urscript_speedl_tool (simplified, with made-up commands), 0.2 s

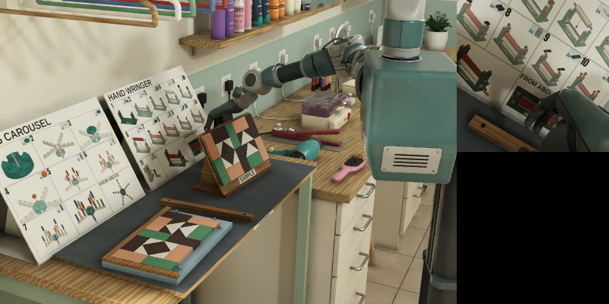R -24 660 1921, -8 99 -13, -90 -2 44, 28, tips 16 25 124, 24 68 126, 6 68 125, -10 40 66, -21 39 60. Base. Camera 1609, 0 34 94, 100 -1 0

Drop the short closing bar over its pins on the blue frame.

speedl(in_tool([-0.015, -0.005, 0.074, 0.00, 0.00, 0.00]), a=5)
rq_move(182)
set_thumb([0.000, 0.000, 0.000])
set_index([0.000, 0.000, 0.000])
set_middle([0.000, 0.000, 0.000])
set_ring([0.000, 0.000, 0.000])
set_little([0.000, 0.000, 0.000])
set_base([0.000, 0.000, 0.00])
